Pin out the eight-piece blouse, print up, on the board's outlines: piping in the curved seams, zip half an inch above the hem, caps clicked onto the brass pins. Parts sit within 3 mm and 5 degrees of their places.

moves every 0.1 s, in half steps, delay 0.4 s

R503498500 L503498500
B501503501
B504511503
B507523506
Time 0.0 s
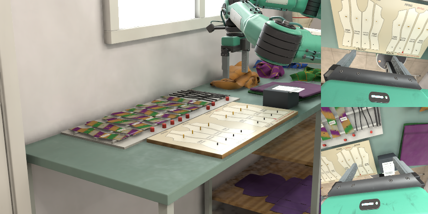C515 R589574758500600500564500577110e668533804 L564581658500600500563500578110e577543567

B511534509
B514544511
B516552513
B518558515
B519561516
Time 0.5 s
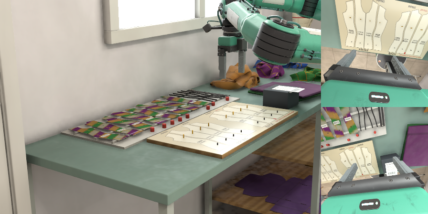C515 R580574751500600500562500578110e658533799 L557581651500600500562500579110e572543560

B520562517
B519561516
B518559515
B516554514
B515546513
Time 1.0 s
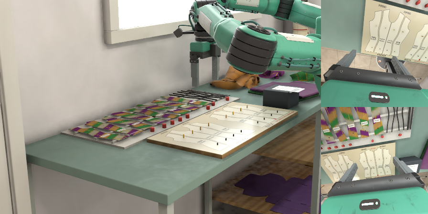C515 R552574728500600500559500581110e631533782 L534582627501600500558500581110e555543540

B512538510
B509527507
B505516504
hold
hold
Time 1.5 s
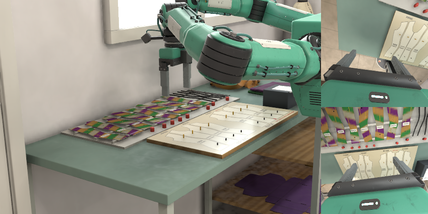C515 R524574703500600501554499584110e599533761 L511582600501600500553499584110e537542514

hold
hold
hold
R494510505500502500460 L502498499
R487524515500506500460
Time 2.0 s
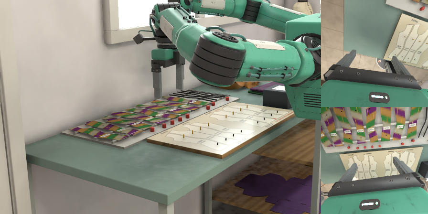C515 R520574699500600500553500585110e592533755 L508581596500600500553500585110e532542507

R474542525500508500460
R465556530500510500467
R456568534500512500500
R453574537501514502500
R451576538501516502500
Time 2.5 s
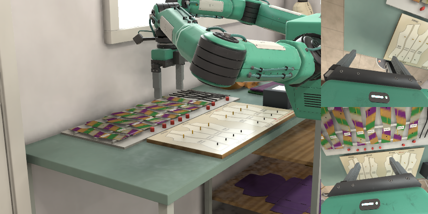C515 R517578700500600500556500583079e591535755 L507581596500600500553500585110e532542507

R449576539500516503500
R449576539498514501500
R449576539500514500500
R453574537501514502500
R459568532501512502500
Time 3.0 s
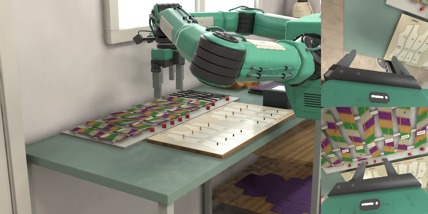C515 R503597710501600500566499575057e586545752 L507581596500600500553500585110e532542507

R470558526501510502500
R478548520501508502500
R486532511
R493518508
hold
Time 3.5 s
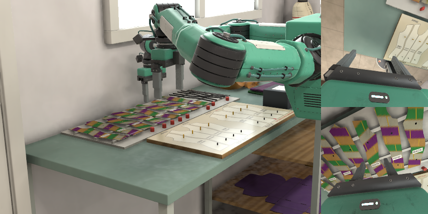C515 R490619720501600500575499566057e579558744 L507581596500600500553500585110e532542507

R503500500498502501500
hold
hold
hold
hold
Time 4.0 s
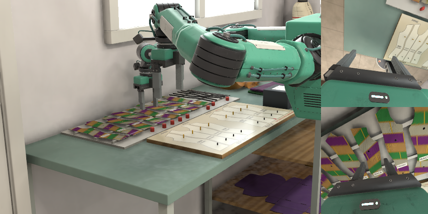C515 R487624722500600500576499565057e578561742 L507581596500600500553500585110e532542507

R503496500
R504496499
hold
hold
hold
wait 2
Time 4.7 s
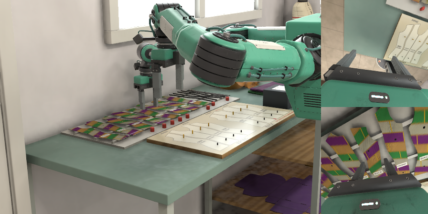C515 R488624722500600500577500564057e578561742 L507581596501600500553500585110e532542507

hold
R500512500
R498524501501500502500
R500524500
R503514500
R503508500
R503504500
R503502500
R503500500500500500486
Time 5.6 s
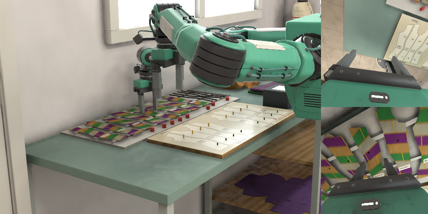C515 R487628722500600500577500564057e578563742 L507581596501600500553500585110e532542507

hold
hold
hold
R503496500 L502500503500500500460
R504486502 L498504517500500500460
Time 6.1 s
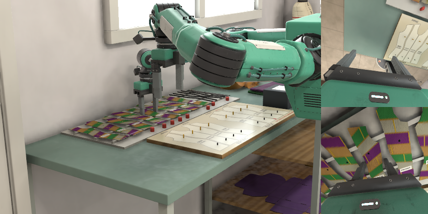C515 R487629722500600500577500564056e578564741 L507581596500600500553500585110e532542507

R508476501 L493508533500500500463
R522470503 L487516555500502500500
R540470502 L482522572
R562472505 L479528587500502503500
R579476504 L476530597500502503500e440464589
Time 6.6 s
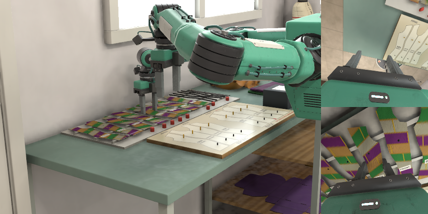C515 R487628722500600500577500564048e578563742 L507582598501600500553499585068e531541508

R593484506 L474532601501502502500e441472597
R602494504 L474534601
R608498505 L474532601501502502500
R608498505e570488557 L474532601501504502500
R606498506e566488550 L474532601
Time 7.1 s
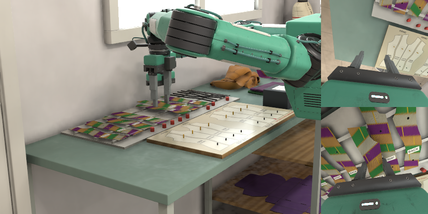C515 R504621723499600501577500564048e590558758 L500591622501600499554500584063e516528531

R605498505e570496547 L474532601501502502500e468494609
R608498505 L474532601501502502500
R608500505 L473532599
R605500505 L473532599501502502500
R605498505 L473532599e486522607
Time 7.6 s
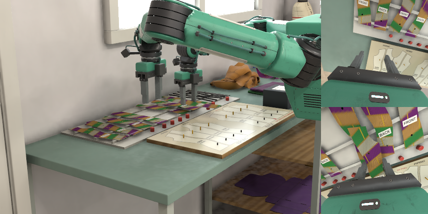C515 R532621724499600501577500564048e610556774 L492600649500600499556500583063e505525559

R605498505 L473532599501504502500e492526607
R606498504 L473532599e498532608
R605500505 L472532598e503538609
R603500506 L472532595501502502500e509540607
R596502504 L475534588
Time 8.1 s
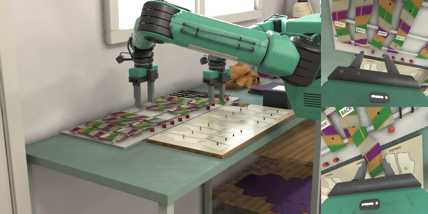C515 R557621725499600501577500564048e627555782 L486609673500600499558500582063e501528581

R585504502 L478534580
R567508501 L482530562502502499500
R551508501 L484524545
R534508499 L488518527501500502500
R519506498 L495512514
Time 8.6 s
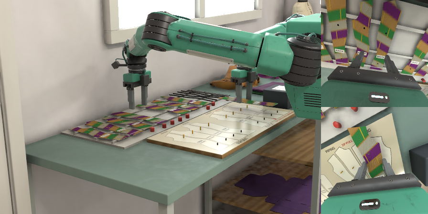C515 R584621727499600500577501564048e650556788 L479619699500600499559500580063e502538609

L498504504
hold
R500498497
hold
hold
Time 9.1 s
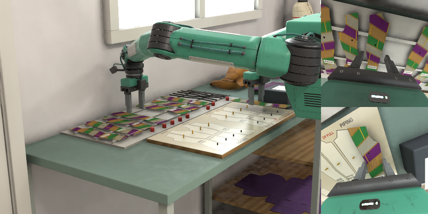C515 R594624727500600500577500564048e662558789 L476624708500600500560500580063e506546622

hold
L500496497
R498498497 L502496496
L502496496
hold
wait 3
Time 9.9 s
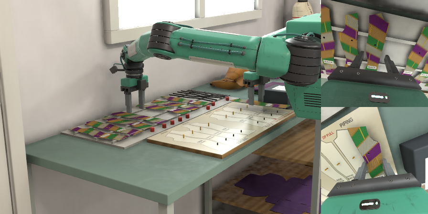C515 R594624727500600500577500564048e662558789 L476624708500600500560500580063e506546622

L500498497
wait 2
R499506496 L501516494
R496512495 L499532493
R498514497 L498530494e502518509
R500512497 L499516496e503506508
R502510499 L502506499
R500510497 L503504498
R500510497 L500502497
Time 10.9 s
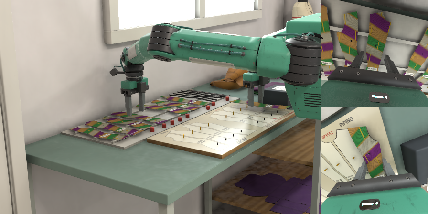C515 R593625727500600500577500564048e661559789 L476628708500600500560500580063e505548622

R500508497
R502504499
hold
hold
R500500497500500500510 L500498497500500500486
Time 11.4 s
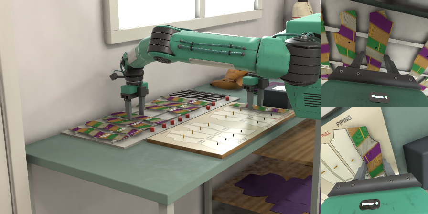C515 R593629727500600500577500564048e660560789 L476631708500600500560500580063e506549623

R500500497500500500508
hold
hold
R502494499e497490500 L503492498
R499484498 L506482498500500500495
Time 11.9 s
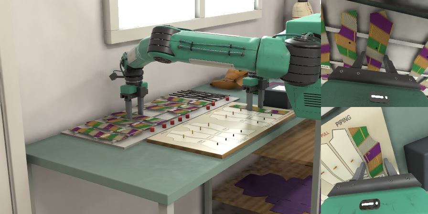C515 R593629727500600500577500564057e660560789 L476631708500600500560500580054e506549623

R490474503500498500500 L513472497
R479470512 L528470496
R460470523500496500507 L549470498
R442472532500494500500 L572472498
R426480542500494500500 L589476497e502468486
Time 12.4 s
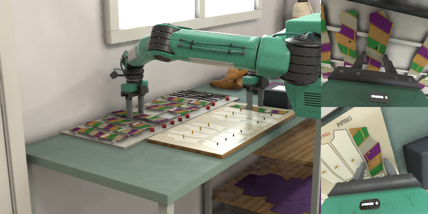C515 R593627727500600500577500564056e660559789 L476628708500600500560500580054e505548622

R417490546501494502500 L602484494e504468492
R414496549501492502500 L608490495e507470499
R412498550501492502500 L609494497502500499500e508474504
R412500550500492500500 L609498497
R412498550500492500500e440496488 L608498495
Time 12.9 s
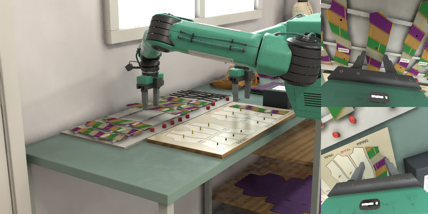C515 R576621737500600500573500568063e652556788 L497622707500600500560500580054e505538618

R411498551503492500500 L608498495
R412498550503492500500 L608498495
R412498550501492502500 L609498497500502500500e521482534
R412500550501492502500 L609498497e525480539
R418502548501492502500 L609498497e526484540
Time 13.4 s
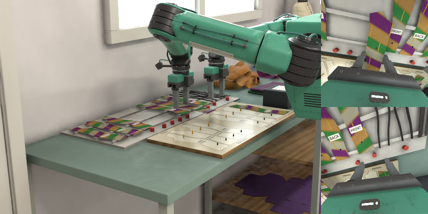C515 R552621751501600500568500573063e637555786 L526621706500600500560500580054e508531620

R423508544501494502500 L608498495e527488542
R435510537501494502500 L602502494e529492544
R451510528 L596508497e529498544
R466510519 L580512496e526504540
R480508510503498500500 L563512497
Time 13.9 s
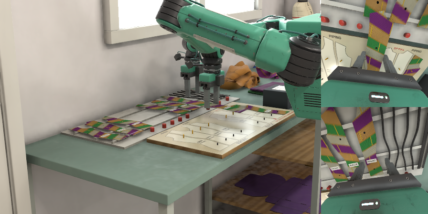C515 R529622765501600499563500578063e620557779 L555621705500600500560500580054e515526631

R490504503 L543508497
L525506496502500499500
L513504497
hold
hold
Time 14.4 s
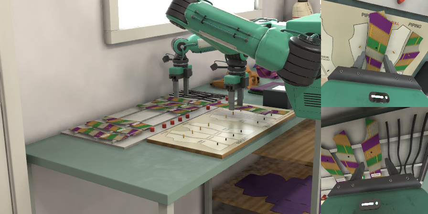C515 R521624770501600500560500580063e613558776 L573624704500600500560501580054e521525639

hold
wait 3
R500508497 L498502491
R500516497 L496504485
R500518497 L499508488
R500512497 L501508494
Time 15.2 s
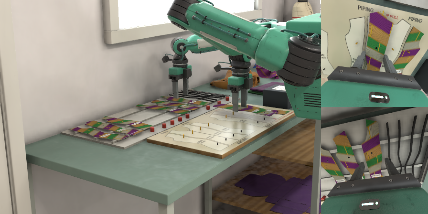C515 R521625770500600500560499580063e613559775 L576625704500600500560500580054e522526641

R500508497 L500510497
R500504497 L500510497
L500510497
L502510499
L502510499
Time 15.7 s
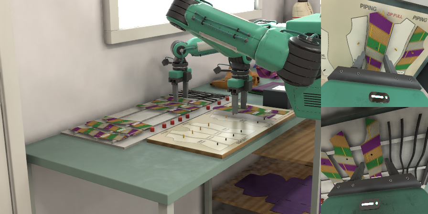C515 R520628770500600500560499580063e612560775 L575626703500600500560500580054e521527641

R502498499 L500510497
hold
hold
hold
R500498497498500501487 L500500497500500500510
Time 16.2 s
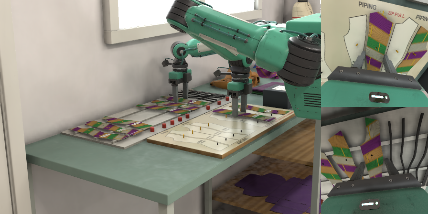C515 R520629770500600500560499580063e612561775 L575630703500600500560500580054e521529642

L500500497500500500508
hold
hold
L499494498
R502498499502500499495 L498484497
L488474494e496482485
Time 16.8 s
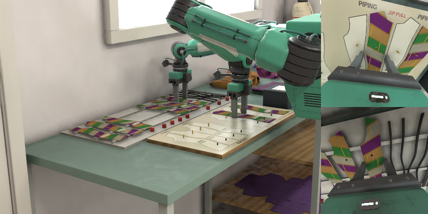C515 R520629770500600500560500580054e612561775 L575630703500600500560500580062e521529642

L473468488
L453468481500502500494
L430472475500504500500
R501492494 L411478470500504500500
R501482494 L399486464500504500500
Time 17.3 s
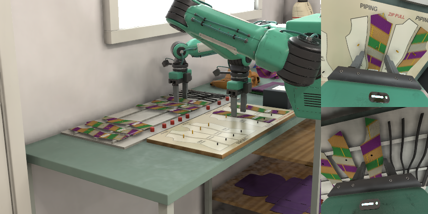C515 R520629770500600500560500580054e612561775 L574628702500600500560500580062e521527640

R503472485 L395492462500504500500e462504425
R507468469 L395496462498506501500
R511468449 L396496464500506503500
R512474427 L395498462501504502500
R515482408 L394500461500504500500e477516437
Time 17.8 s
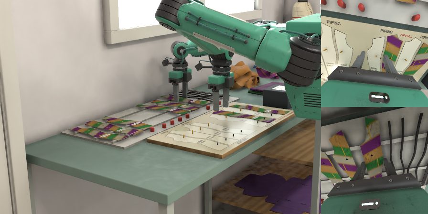C515 R520627769500600500560500580054e613560775 L551621695501600500563499578056e510525619

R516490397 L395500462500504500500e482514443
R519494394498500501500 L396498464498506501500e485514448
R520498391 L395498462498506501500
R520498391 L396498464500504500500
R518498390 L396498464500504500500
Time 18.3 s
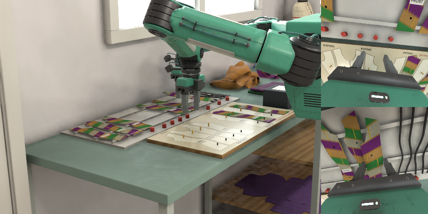C515 R523621751500600501560499580054e612556775 L523621686501600500567499575056e503528601

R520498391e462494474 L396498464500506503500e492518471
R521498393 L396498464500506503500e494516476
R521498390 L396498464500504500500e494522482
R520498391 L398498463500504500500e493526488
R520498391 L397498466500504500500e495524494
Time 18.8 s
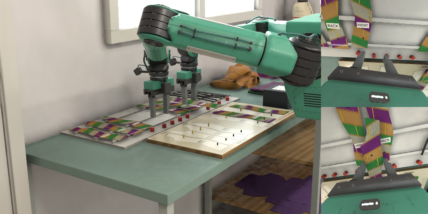C515 R528621722500600500560500580054e605556771 L494621677501600500570499571056e500533588

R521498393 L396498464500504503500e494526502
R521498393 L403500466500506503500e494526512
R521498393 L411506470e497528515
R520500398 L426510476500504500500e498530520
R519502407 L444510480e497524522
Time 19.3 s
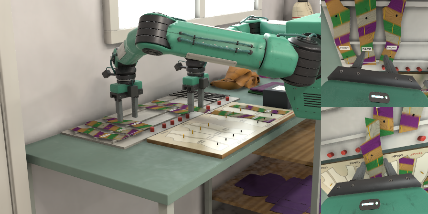C515 R533621696500600500561500580054e596555763 L468621668501600500573499568056e499537584

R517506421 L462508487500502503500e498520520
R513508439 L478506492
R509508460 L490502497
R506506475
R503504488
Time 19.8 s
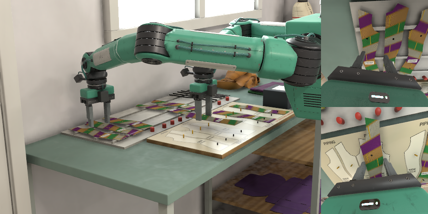C515 R537621669500600501561500580054e582555749 L446623661501600500576499565056e498544587

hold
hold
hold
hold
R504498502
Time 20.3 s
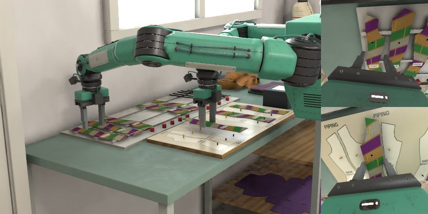C515 R539624658500600500560500580054e577557741 L442625660500600500576500565056e498545588

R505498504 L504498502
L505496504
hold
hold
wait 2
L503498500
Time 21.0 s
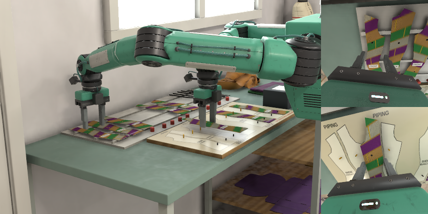C515 R539624658500600500560500580054e578557742 L442625660500600500576500565056e498545588

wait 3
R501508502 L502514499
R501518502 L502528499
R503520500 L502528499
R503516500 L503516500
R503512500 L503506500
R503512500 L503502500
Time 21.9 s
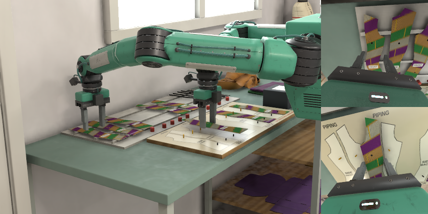C515 R539625659500600500560500580054e578557742 L442627660500600500576500565056e498546588

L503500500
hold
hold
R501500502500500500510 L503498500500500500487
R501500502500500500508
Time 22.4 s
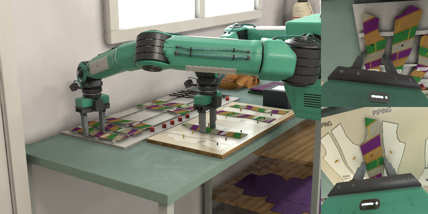C515 R539629658500600500560500580054e577560741 L442631660500600500576500565056e497549589

hold
hold
R503498500 L503496500
R501490502 L506486501500500500495
R499478506 L508476501
R498470520500498500500 L521468501
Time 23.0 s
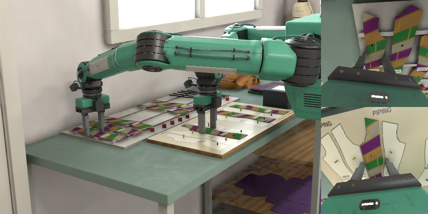C515 R539629659500600500560500580062e577560741 L442631660500600500576500565048e497549589

R493468536500498500494 L540466502e502474486
R486472557500496500500 L562468505e503468478
R479476577500494500500 L581474506e503470475
R474486591500494500500 L595480508e504472476
R472494598500494500500 L603484509e506474478
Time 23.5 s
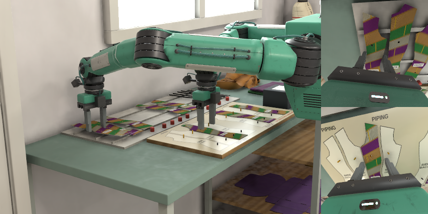C515 R538624662500600500560500580058e579557744 L446625661500600500576500565048e498544586

R470498602500494500500 L606490509e505478484
R470498602501494502500 L606496509e504484489
R470500602501494502500 L607500508e503486498
R472500600500492500500 L606498509e503488500
R473500602500492500500 L606498509e503486508
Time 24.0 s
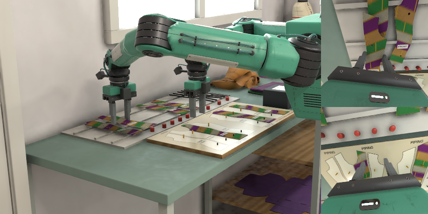C515 R531621686500600500555500583056e589555757 L471621662500600500576500565048e499536578

R470500602501494502500 L609498510e504484515
R470498602501494502500 L609498510
R472498600500494500500 L605498508
R472498600500494500500 L605498508
R470498599501494502500 L606498509e505484539
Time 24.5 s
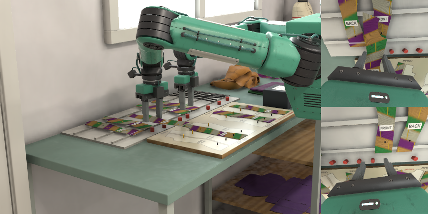C515 R523621711500600500550500587056e597556764 L497621664500600500576500565048e500532577

R473502592501494502500 L606502509e506484546
R477508581501494502500 L606506509e505490552
R482510565 L599510507e504496555
R487510548503496500500 L588514505
R492508529 L571514503
